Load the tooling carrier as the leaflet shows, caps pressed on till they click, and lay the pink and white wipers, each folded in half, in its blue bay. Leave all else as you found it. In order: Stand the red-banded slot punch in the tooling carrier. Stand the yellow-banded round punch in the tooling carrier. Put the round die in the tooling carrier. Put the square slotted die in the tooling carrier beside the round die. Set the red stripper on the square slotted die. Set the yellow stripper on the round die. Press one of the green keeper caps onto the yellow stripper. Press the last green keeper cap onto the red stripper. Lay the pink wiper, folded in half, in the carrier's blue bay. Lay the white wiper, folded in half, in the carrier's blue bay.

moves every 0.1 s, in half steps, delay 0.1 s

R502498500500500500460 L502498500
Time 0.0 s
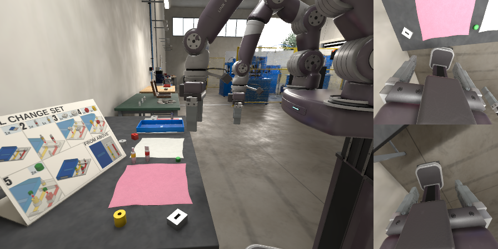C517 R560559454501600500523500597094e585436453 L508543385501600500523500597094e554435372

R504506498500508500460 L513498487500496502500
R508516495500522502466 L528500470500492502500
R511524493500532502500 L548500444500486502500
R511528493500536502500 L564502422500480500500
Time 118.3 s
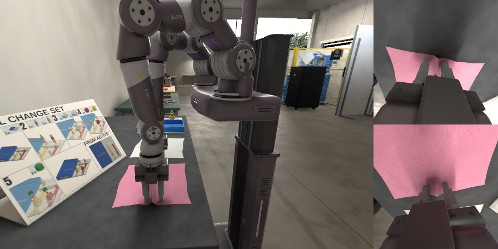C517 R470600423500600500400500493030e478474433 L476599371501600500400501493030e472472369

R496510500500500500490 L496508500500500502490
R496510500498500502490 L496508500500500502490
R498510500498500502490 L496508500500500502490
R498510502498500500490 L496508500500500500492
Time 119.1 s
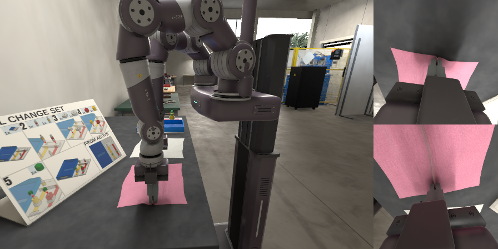C517 R470600423500600501400500493003e478474433 L476599370500600500400500493003e472472369

R498488500498496502500 L500486502500498500500
R498464500498494502500 L500462502500494500500
R500430500500492500500 L500430504500492502500
R504406502500494500500 L502404504500494502500
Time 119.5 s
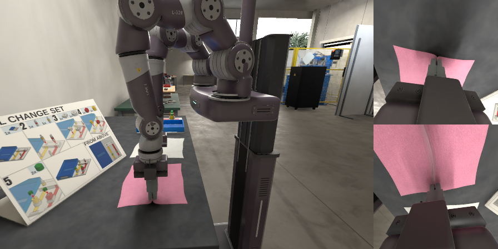C517 R469590423500600500401500489003e480467435 L475589370500600500401500489003e475464370

R508394504500498500500 L502392504500498500500
R508394504500502500500 L500394502500502500500
R506402502500504500500 L496402502500504498500
R506414502502506498500 L494416500500506498500
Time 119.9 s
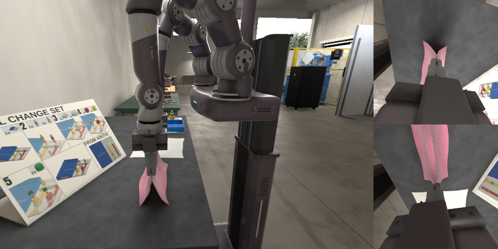C517 R471571423499600499401499490003e486448442 L475570371499600500400499490003e485444375

R506436502502506498500 L494436500500506498500
R506458502 L498458502
R504480502500502500500 L500480502500502500500
hold
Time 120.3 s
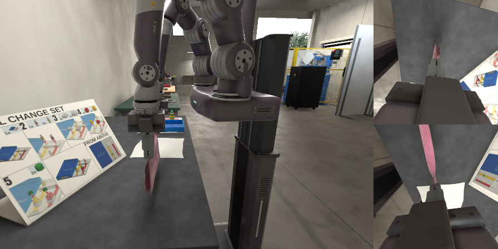C517 R471562423500600500400500493003e490441447 L474561371500600500400500493003e492436378

hold
L500498502
hold
B500499499
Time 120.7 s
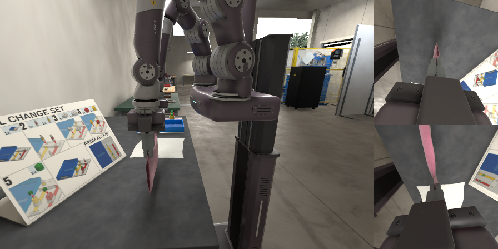C517 R471562423500600500400500493003e490441446 L474561371500600500400500493003e492436378

B499491495
B496479487
L502496508500500500500 B494466479
B492455471
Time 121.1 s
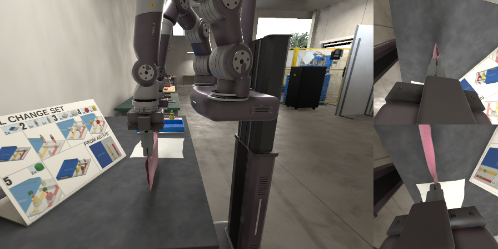C517 R471562432500600501400500497003e491441456 L472561380500600501400500497003e490436388

B490445466
B488438462
B487436460
B487436460
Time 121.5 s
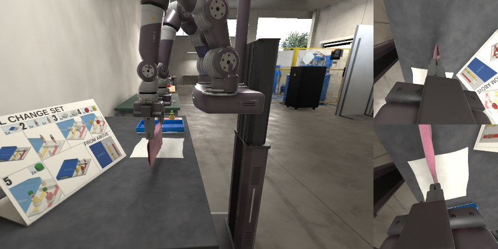C517 R473562466500600500400500507003e495441487 L468561414500600500400500507003e487436419

B488440462
B490447466
B492455471
B494466478
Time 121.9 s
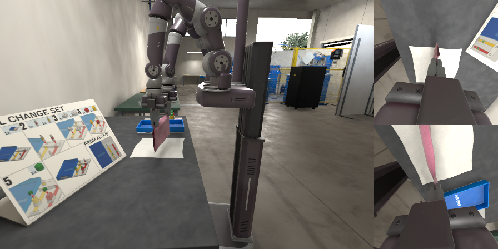C517 R478562497500600500401500517003e502441515 L468560446500600500402500517003e487436448

B496478487
hold
hold
hold
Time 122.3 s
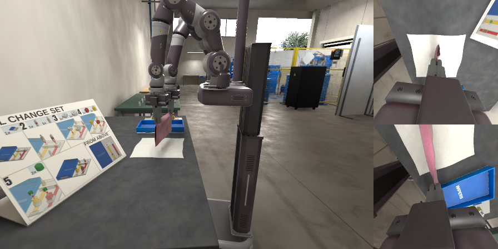C517 R479562504500600500402500519003e504441521 L469561453500600500402500520003e487436454

hold
hold
hold
hold
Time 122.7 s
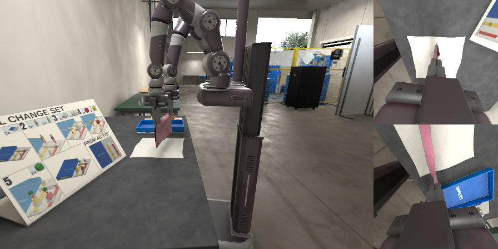C517 R479562503500600500402500519003e504441521 L469561452500600500402500520003e487436454

hold
hold
hold
hold
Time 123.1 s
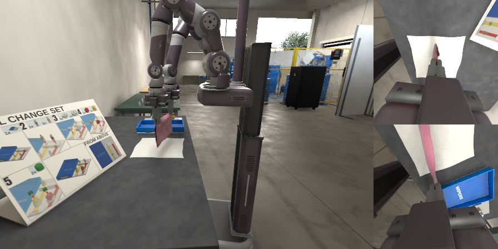C517 R479562503500600500402500519003e504441521 L469561452500600500402500520003e487436454

hold
hold
hold
R508496512500512500500 L487496519500512500500
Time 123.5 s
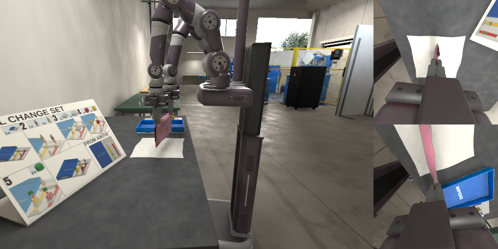C517 R479562503500600500402500519003e504441521 L469561452500600500402500520003e487436454

R512494525500524500500 L470494537500524500500
R515492535500534500500 L456492554498534501500
R518492536500538500500 L451492562498538501500
R517492534499540498500 L450492566500540500500
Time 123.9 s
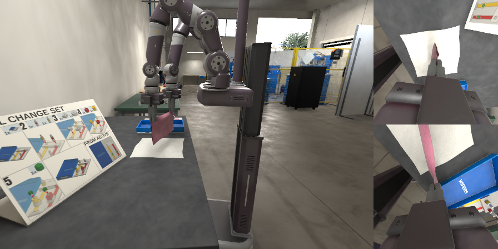C517 R482561509500600500409500540003e505439524 L460560461500600499409500540003e485437462

R517492532499540498500 L452492566502542499500
R514492529500542500500 L453492570503542501500
R515492527500540500500 L454492572501540502500
R512492525500540500500 L455490575501540502500
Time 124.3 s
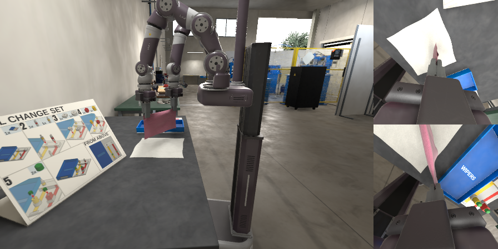C517 R485559515500600500424500565003e506436528 L450559475500600499424500565003e482440470

R510492524500540500500 L457490577500540500500
R509492520500540500500 L460492578500540500500
R506496519500540500500 L462496579502540499500
R505502517502540499500 L465500582503542501500
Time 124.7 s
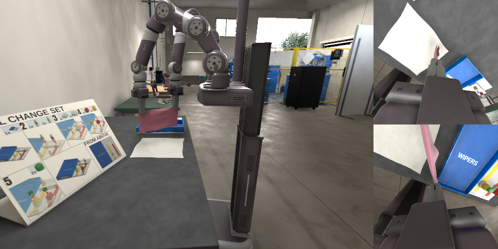C517 R486558519500600499447500585003e507435531 L441557492501600499446501584003e479443479

R505508515502540499500 L469506581503542501500
R504514513500540500500 L476514581501540502500
R504522511500540500500 L479524580501540502500
R504528507500540500500 L484530576501540502500
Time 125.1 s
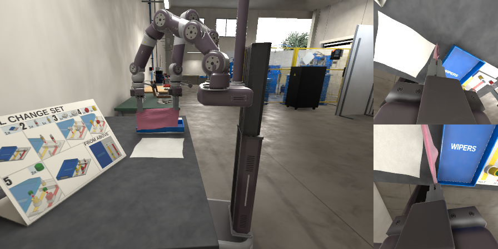C517 R486561522500600500473500596003e505437531 L435560508500600499473501596003e476451489

R506536504500538500500 L490536573502538499500
R503546522500524500500 L493546569503526501500
R499556544500510500500 L494554567503512501500
R496560560e463554537 L494560567e493536523
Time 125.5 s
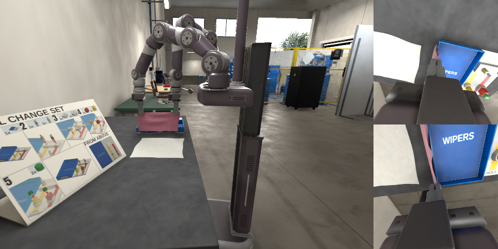C517 R486571527500600500492500600003e498444532 L434570523500600500492501600003e474462498

R497560568 L497562568
R497558570500500500500 L497564568
R497558568 L497562568
R496558566e524564564 L495558564e502548520
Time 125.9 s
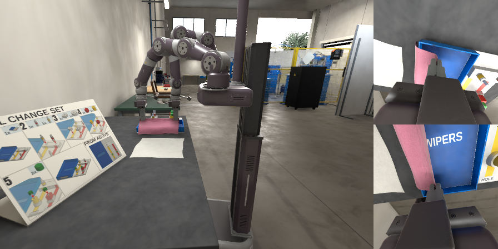C517 R485584541501600499493501600003e490456542 L433583537501600499492501600003e472477508

R495554563 L495556563
R499542551 L497546549
R497530537 L498534534
R495514518e501516516 L497516516e509542501
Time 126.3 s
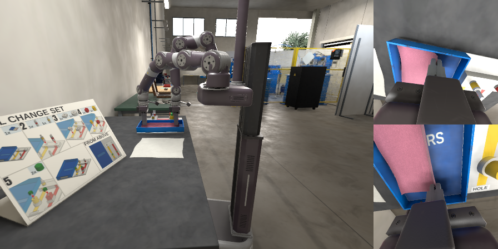C517 R485594552501600499493501600003e491466552 L432593548500600499492501600003e473492513

Re528510508
Re528504502 Le505508496
R502496499
Re511504503 L502500499
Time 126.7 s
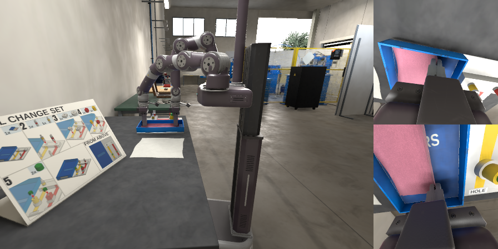C517 R485594553500600500492500600003e493467553 L432593549500600500492500600003e473493513

R500500500
Re509502501
Re506502500
hold
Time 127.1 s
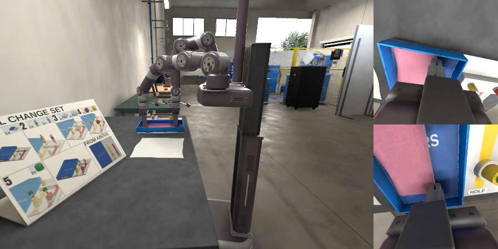C517 R484594553501600500492500600003e494467553 L432594549500600500492500600003e473494513

hold
hold
L501498497
R504498505 L504498505
R510498518 L510498518
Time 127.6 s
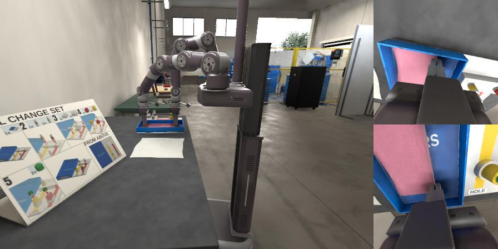C517 R484594553500600500492500600003e494467553 L432594549500600500492500600003e473494513

R513500527 L513498527
R513500527 L512498525
R508498518 L507498517
L504498507
